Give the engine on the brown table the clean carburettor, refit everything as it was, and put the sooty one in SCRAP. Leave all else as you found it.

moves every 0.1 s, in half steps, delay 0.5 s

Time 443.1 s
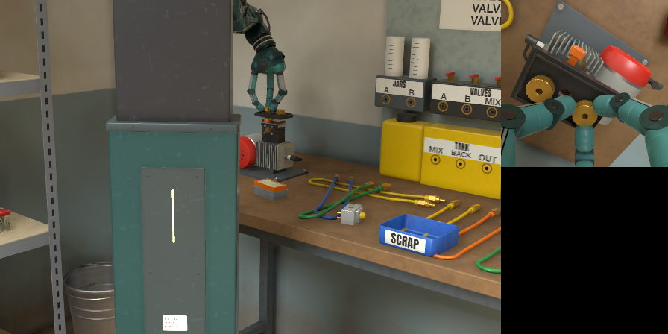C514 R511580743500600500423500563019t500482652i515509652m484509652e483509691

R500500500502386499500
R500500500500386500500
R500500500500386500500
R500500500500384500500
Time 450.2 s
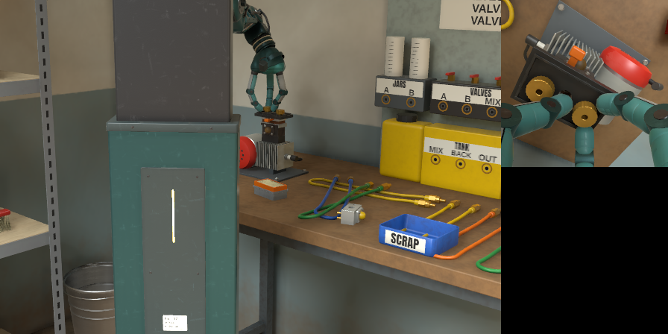C514 R511580743500600500423500563027t500479652i519511653m482511653e483509691

Rt500511494i485491491m517490490
Rt500513493i483491490m518489489
R500500500500496500500t500512494
R500500500500460500500
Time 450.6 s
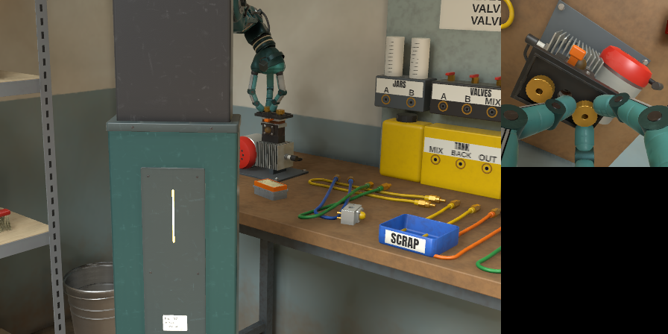C514 R511580743500600500423500563020t500482653i516509653m484509654e483509691

R500498500501420502500
R500498500500394500500
R500500500500386500500
R500500500502386499500
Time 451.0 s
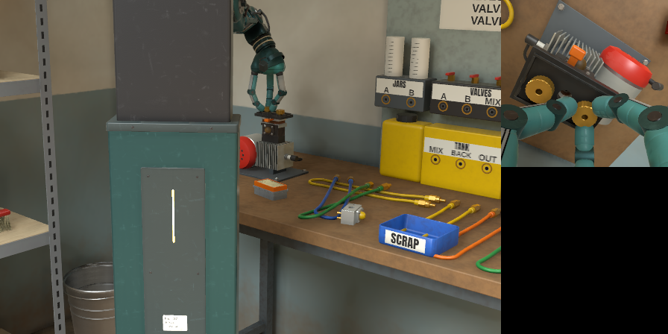C514 R511580743500600500422500563017t500483652i514508652m485509653e483509691

R500500500502386499500
R499500498502384499500
R500498500500388500500
R502494499502422499500
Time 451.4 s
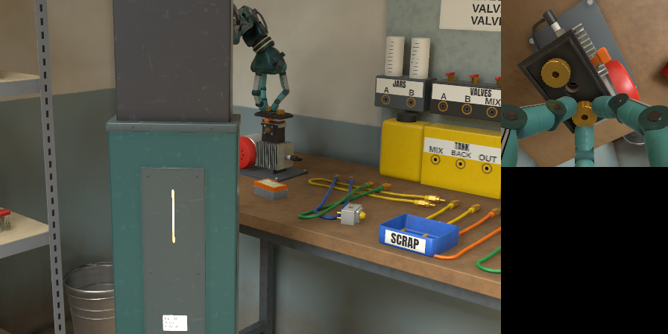C514 R511580743499600500400499510017t500483652i514508652m485508653e480520682

R502490499502466499500
hold
hold
hold
